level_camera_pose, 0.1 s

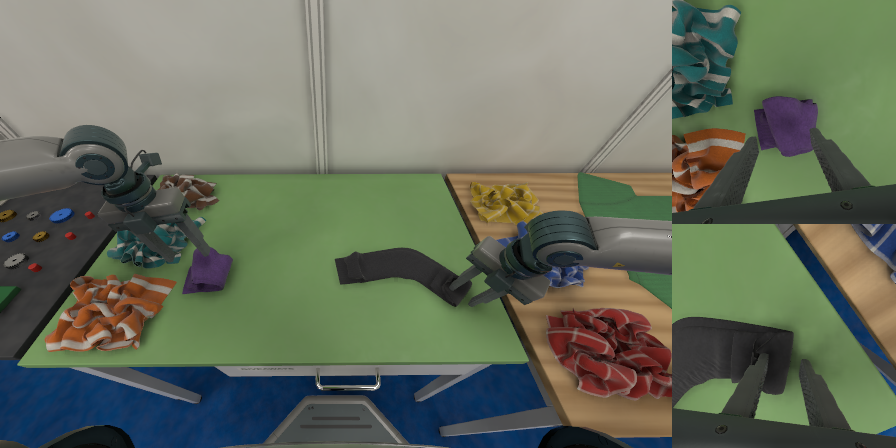R 310 555 275, -14 98 14, 70 20 -69, 42. L -341 468 332, 8 100 2, 99 -8 14, 70. Base. Head 0 48. Camera 1373, 0 74 67, 100 0 0
R577639319486598514570520431042 L415617333508600502599492514070 B500500500 E500500

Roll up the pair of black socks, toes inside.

R577639319486598514570520431034
